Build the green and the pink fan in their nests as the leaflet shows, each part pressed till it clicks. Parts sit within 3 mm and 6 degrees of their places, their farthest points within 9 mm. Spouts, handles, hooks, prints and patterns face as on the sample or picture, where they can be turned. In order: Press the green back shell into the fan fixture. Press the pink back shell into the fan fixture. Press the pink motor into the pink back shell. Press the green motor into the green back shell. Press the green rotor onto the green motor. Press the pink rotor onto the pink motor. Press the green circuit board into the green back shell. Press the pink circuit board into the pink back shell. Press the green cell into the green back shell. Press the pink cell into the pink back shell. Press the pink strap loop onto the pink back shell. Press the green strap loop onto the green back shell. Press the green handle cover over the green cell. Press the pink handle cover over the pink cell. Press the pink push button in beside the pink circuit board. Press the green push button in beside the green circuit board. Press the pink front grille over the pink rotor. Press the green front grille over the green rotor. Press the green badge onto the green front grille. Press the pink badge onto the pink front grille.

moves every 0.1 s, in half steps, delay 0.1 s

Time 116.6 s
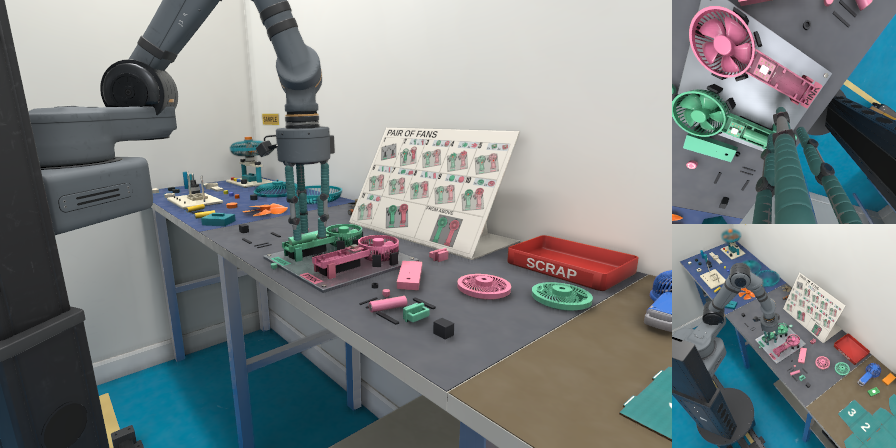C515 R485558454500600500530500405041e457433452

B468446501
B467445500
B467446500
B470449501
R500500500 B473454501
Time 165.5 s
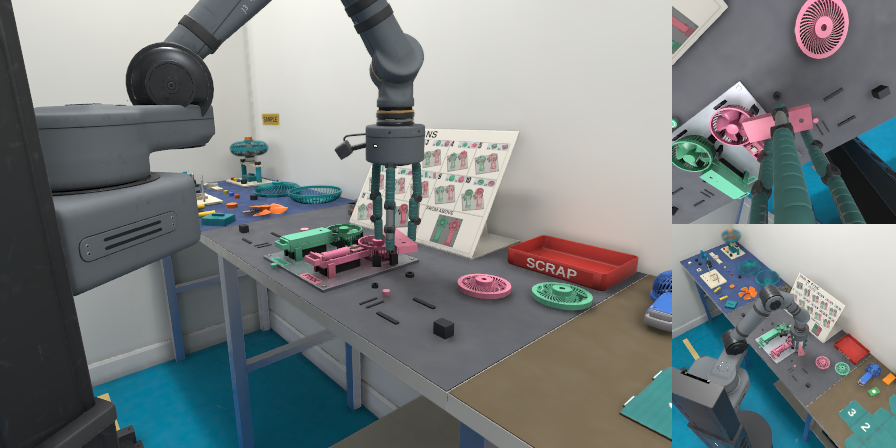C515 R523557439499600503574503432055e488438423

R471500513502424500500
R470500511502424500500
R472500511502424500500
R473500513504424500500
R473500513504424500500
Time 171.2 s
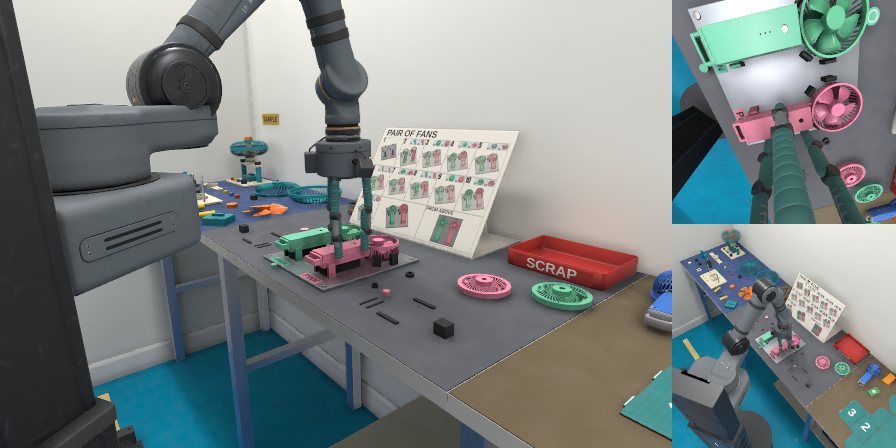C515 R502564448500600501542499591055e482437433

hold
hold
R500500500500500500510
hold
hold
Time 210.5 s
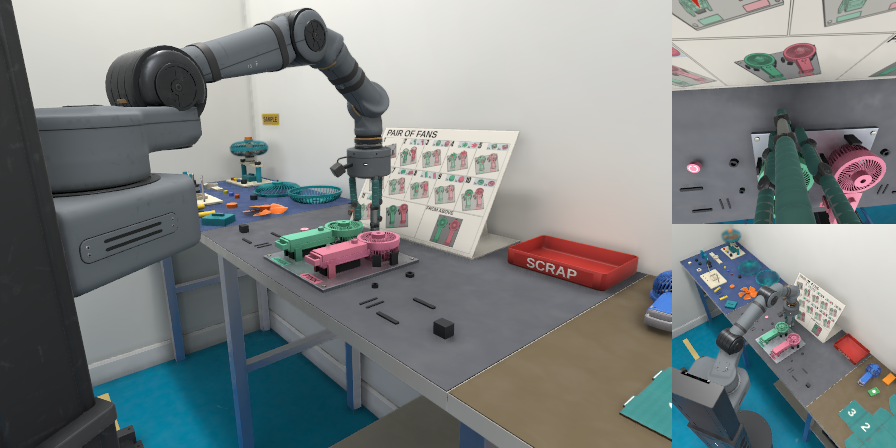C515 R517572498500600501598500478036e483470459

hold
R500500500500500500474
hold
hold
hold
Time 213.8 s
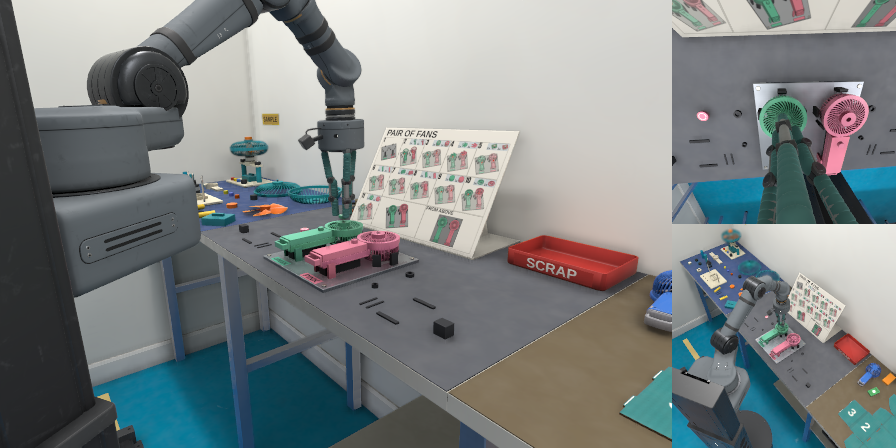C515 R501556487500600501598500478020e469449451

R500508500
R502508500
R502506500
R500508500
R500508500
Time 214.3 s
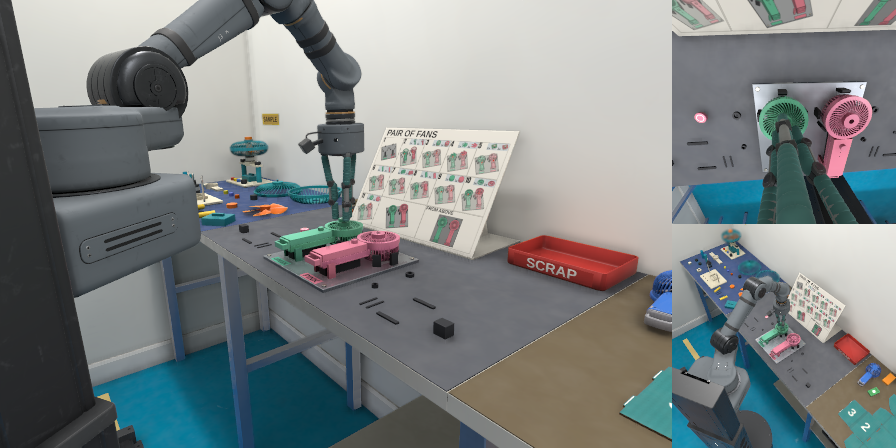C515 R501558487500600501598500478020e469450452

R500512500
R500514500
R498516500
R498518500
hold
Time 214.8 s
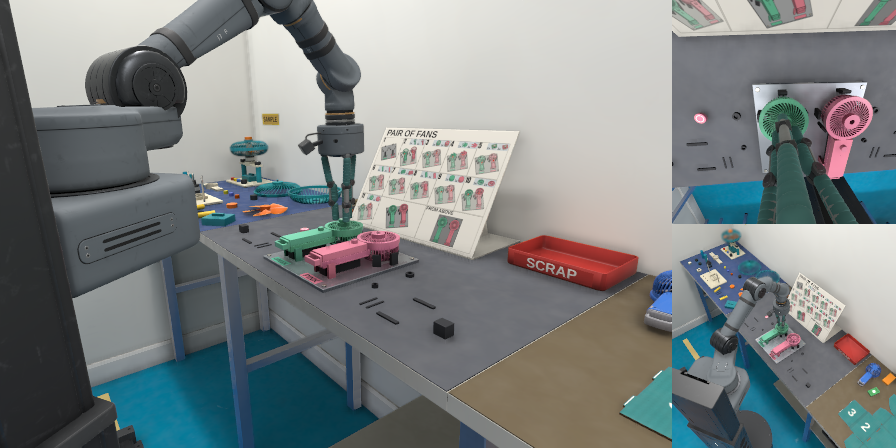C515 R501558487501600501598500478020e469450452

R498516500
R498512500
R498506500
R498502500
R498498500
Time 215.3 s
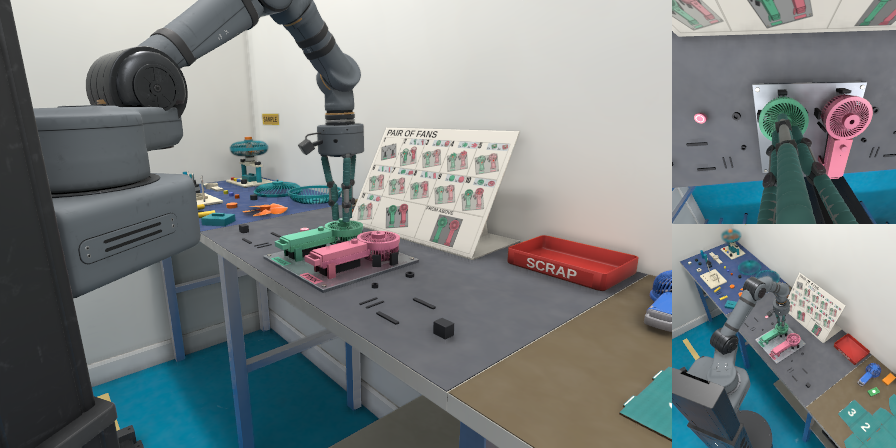C515 R501558487501600501598500478020e469450452

hold
hold
R498498500500500500510
R500498500500500502509
hold
hold
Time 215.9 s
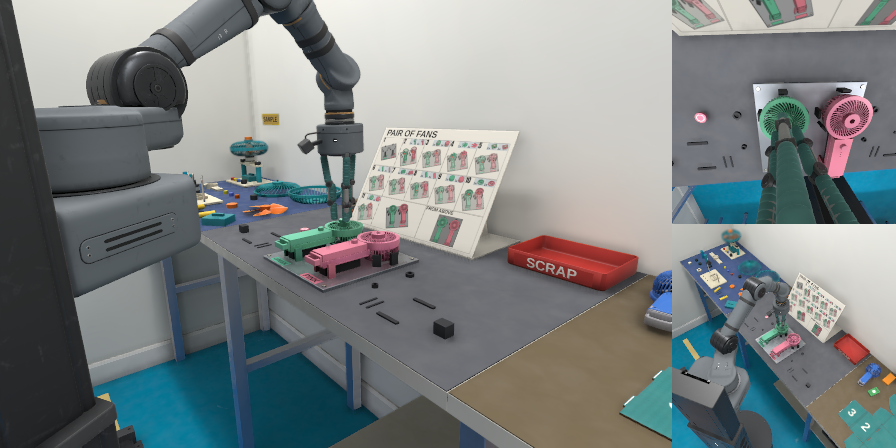C515 R501558487500600501598500478028e469450452

R500498500500500500507
R498492500
R498486502
R494478506
R487478519
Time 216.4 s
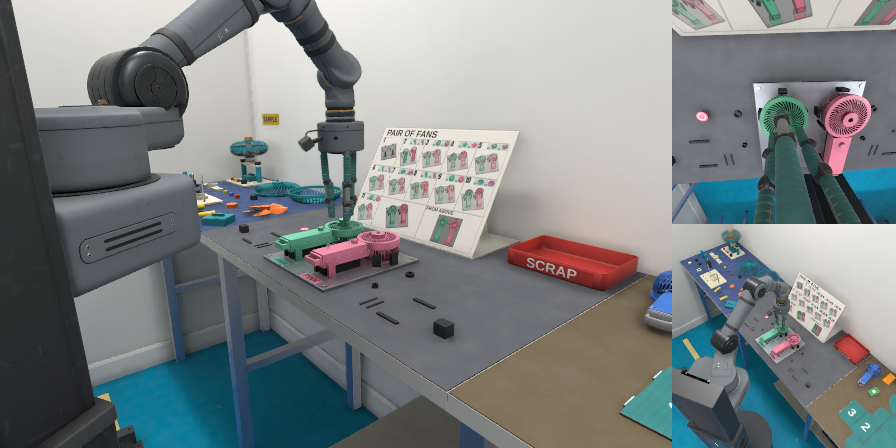C515 R501556487500600501598500478036e469449451

R474486535
R458494554
R447498572
R440508583
R436522585500500498500
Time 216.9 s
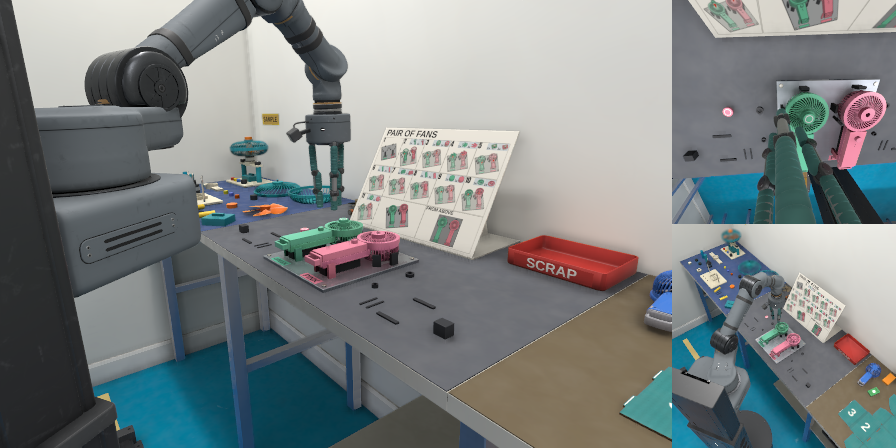C515 R492553499500600500598500478036e464450457

R440542581
R447564570
R460568552
R477552533
R491530518
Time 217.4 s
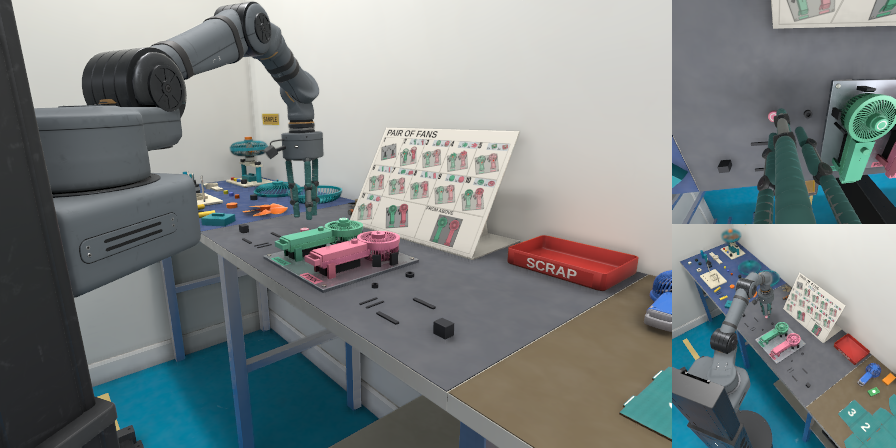C515 R477565518500600499598499478036e456466470

R498514508
hold
hold
hold
R498506500
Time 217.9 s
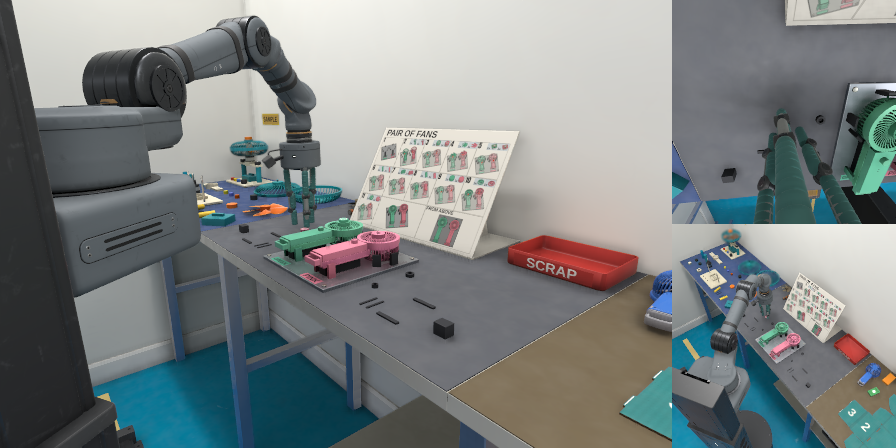C515 R476569521500600500598500478036e456470472

R498512500500500502500
R500516500
R502518502e498518502
R500514500
R498508500
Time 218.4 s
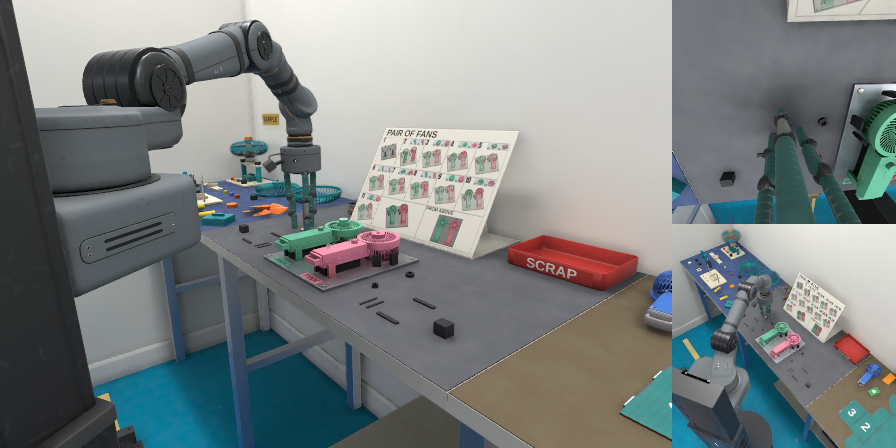C515 R476572521499600500598501478036e456472472

R500504500
hold
hold
R500500500500500500473
hold
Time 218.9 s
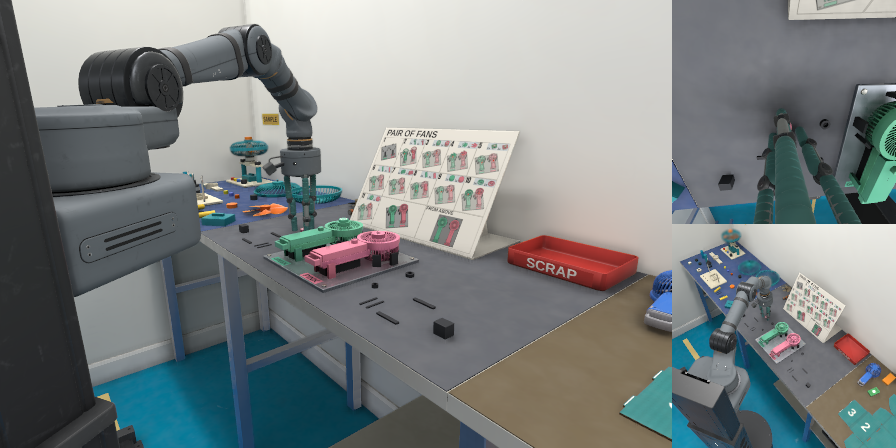C515 R476573521500600500598501478036e456473472

hold
hold
hold
hold
hold
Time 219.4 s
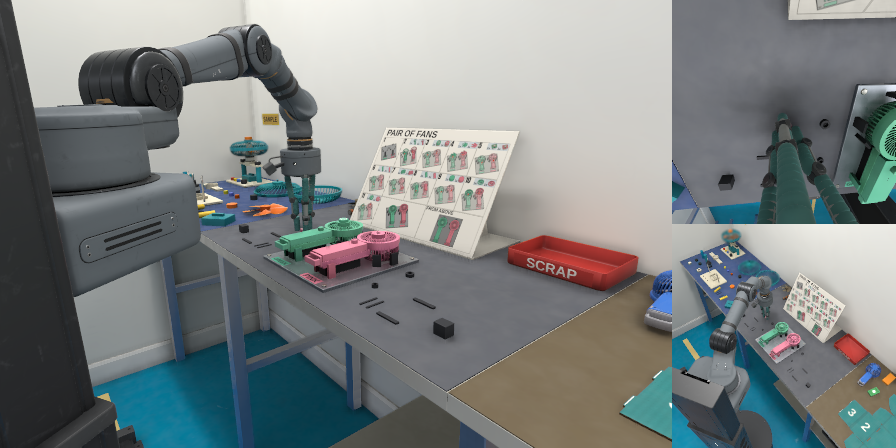C515 R476573521499600500598501478021e456473472

hold
hold
hold
R502486498
R504468494
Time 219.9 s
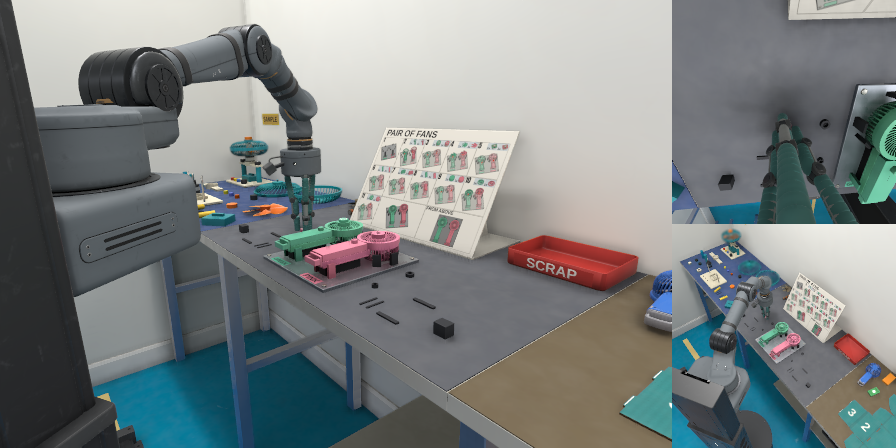C515 R476573521499600500598501478020e456473472

R513442481
R526422465
R540418446
R551432430
R558458419
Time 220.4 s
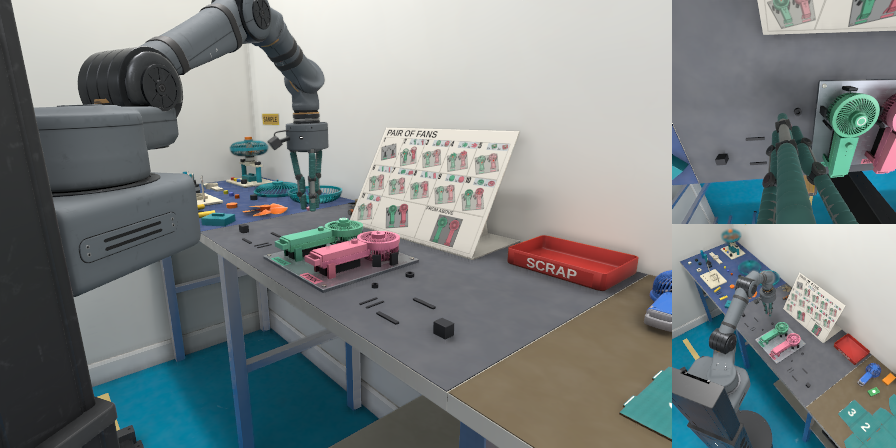C515 R483556512500600501598500478020e457459466

R562480415
R564494413
R564498413
R562500413
R562502413
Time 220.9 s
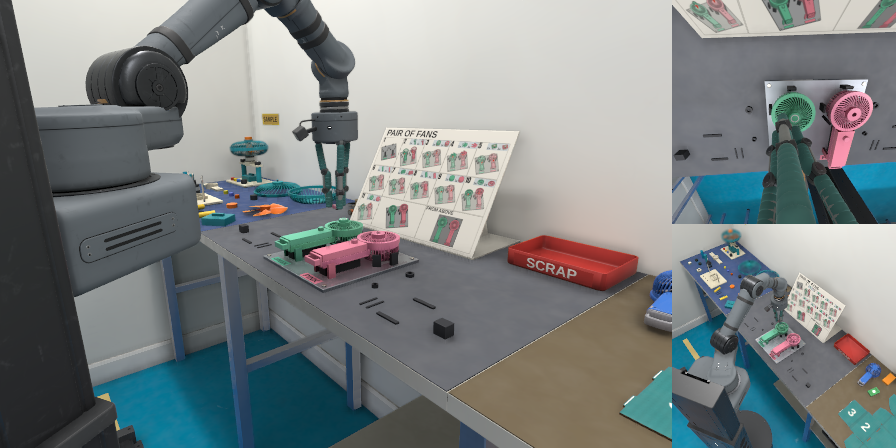C515 R499552489500600501598501478020e466447452

R562504415
R562506417e534496458
R553512426
R541518440
R530518461
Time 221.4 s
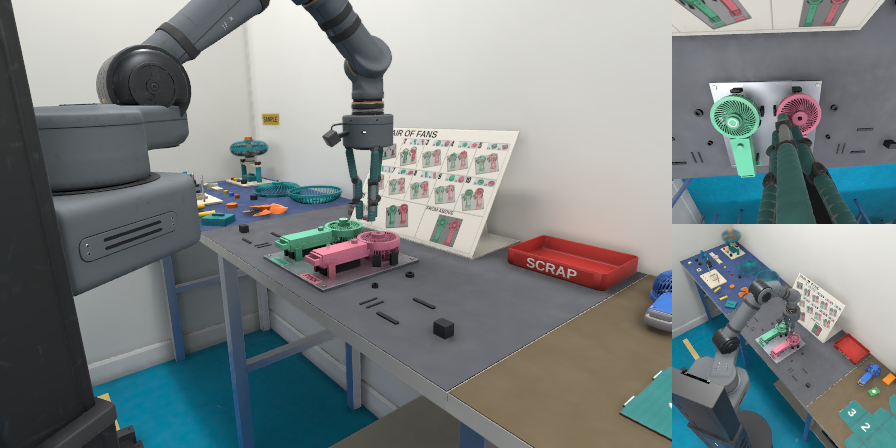C515 R515554467499600501598501478020e477445440

R521512475
R508506490
R500504496
hold
hold
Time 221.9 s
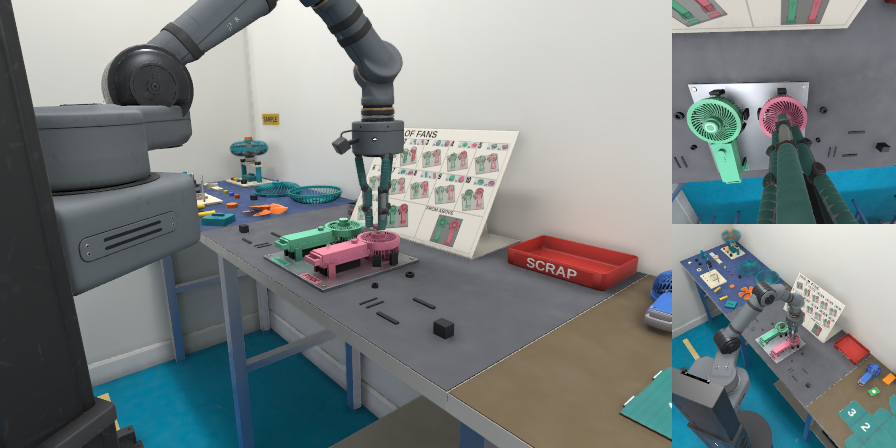C515 R519556463500600500598500478020e480446438

hold
R500504502
R500508502
R500508502
R500508500
R500508500
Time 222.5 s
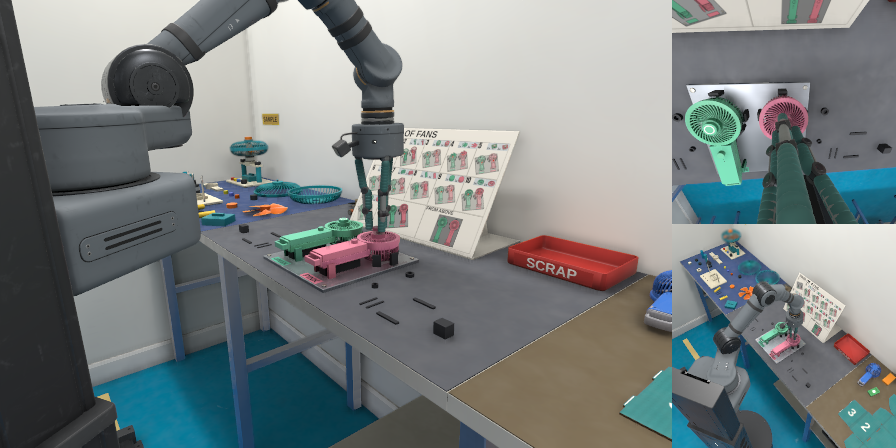C515 R519558463500600500598500478020e481446438

R500506500
R500506500
R500508500
R500512500
R500512500
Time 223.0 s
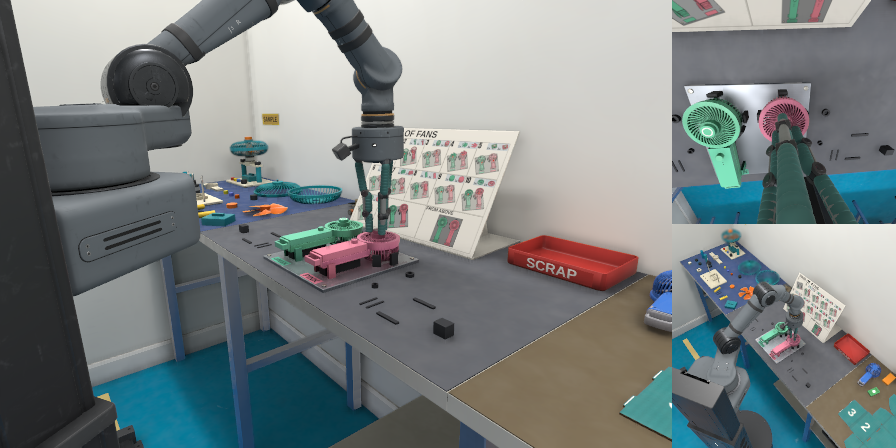C515 R519559463500600500598500478020e481447439

R500514500
R500516500
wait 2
R500512500
R500506500
R500502500
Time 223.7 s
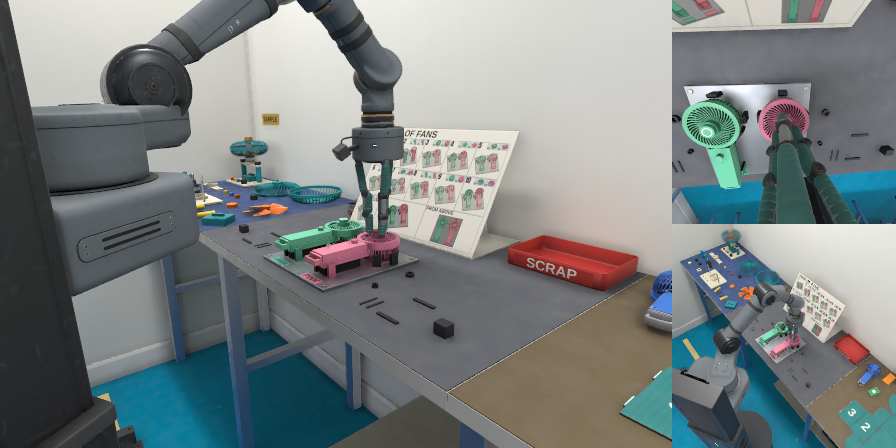C515 R519559463500600500598500478020e482448439

R500498500
hold
hold
R500498500500500498510
R500498500500500498509
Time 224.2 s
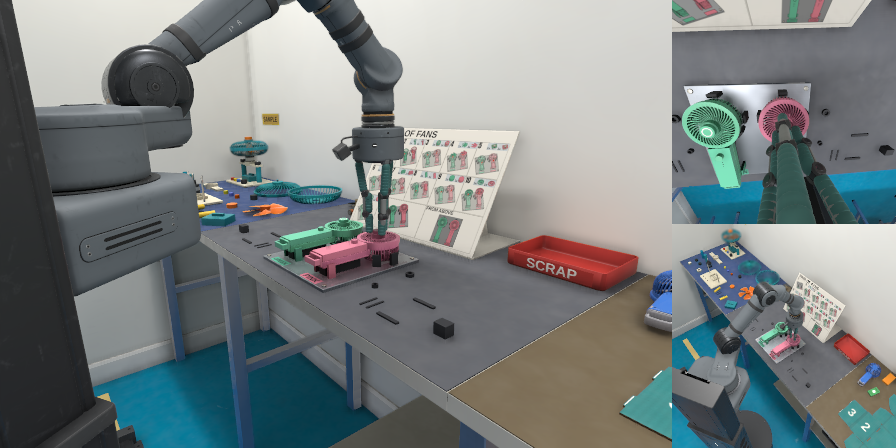C515 R519559463500600500598500478021e481447439

hold
R500500500
R500494500
R500480500
R500458500500500500540
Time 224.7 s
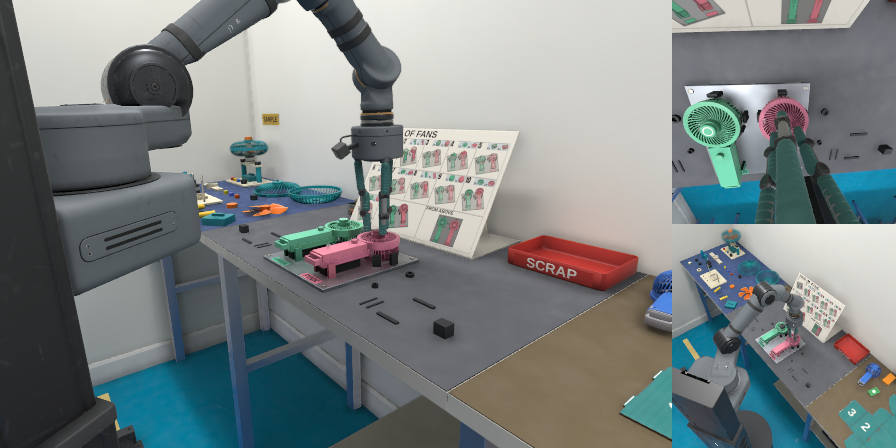C515 R519558463501600500598499478030e481447439

R500436500500500502540
R500420500500500500540
R500416500500500500540
R500428500500500500540
R502450500500500502538
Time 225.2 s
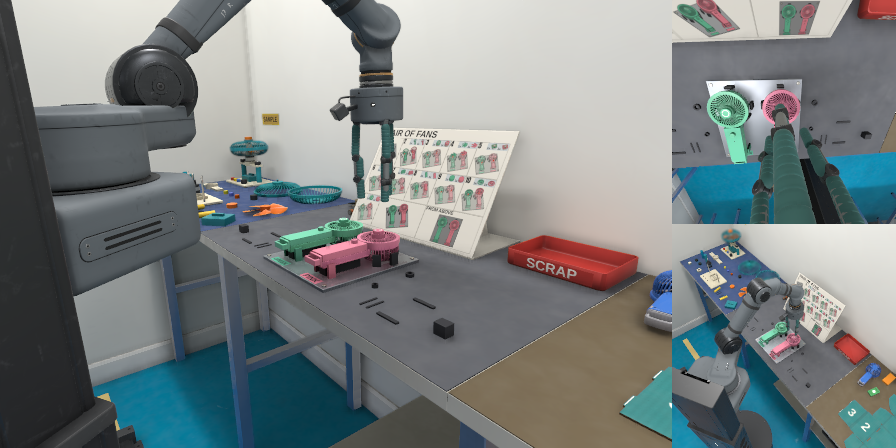C515 R518539463501600501598499478057e476438434

R502472500
hold
hold
hold
hold
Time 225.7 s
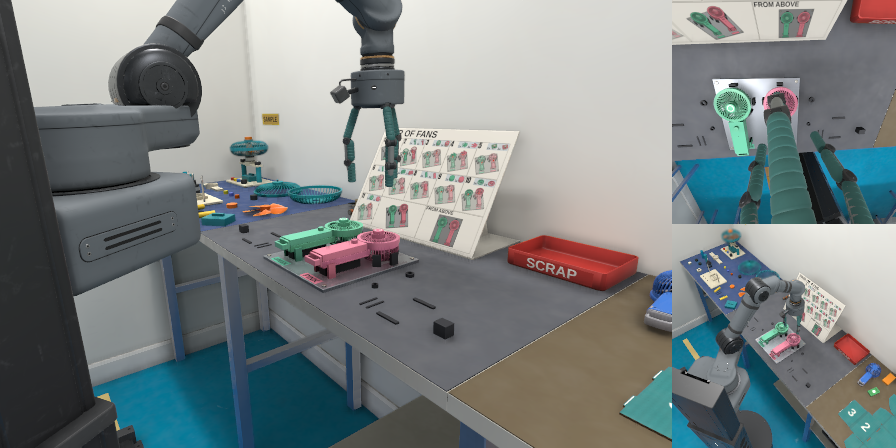C515 R519534463500600501598500478090e474436433

hold
hold
hold
hold
hold
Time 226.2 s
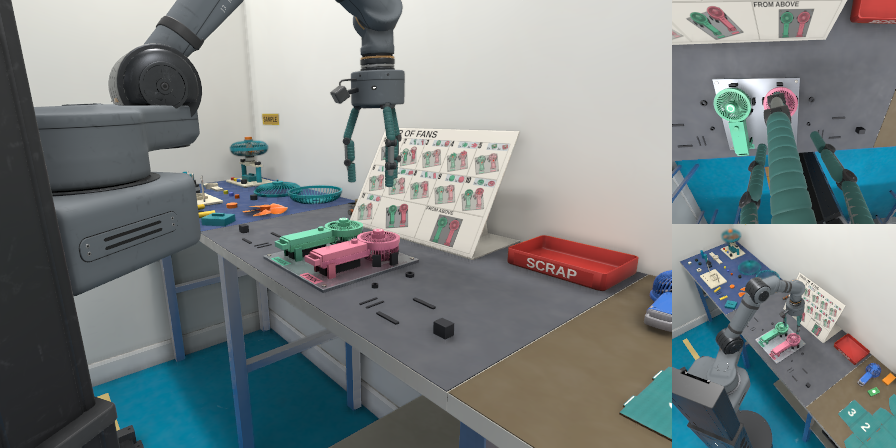C515 R519534463500600501598500478090e474436433

hold
hold
hold
hold
hold
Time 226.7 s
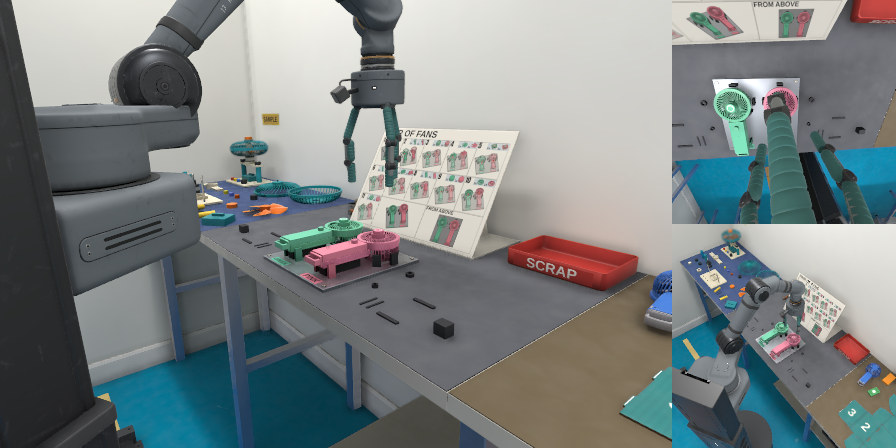C515 R519534463500600501598500478090e474436433

done
